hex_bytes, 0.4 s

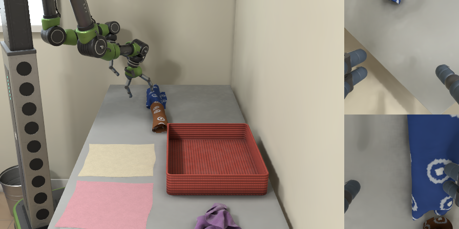R -164 730 2159, 31 95 2, 95 -31 6, 99, tips 0 -59 145, 12 57 147, -12 58 147. L -271 662 2370, 53 85 0, -75 47 -46, 82, tips 0 50 146, 12 -49 147, -12 -49 147. Base. Camera 1587, 0 37 93, 100 0 0

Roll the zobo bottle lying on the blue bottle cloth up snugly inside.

7F186887E80080080035C80080080080080080080080080080080080080080080059F800800800800800800800800800800800800
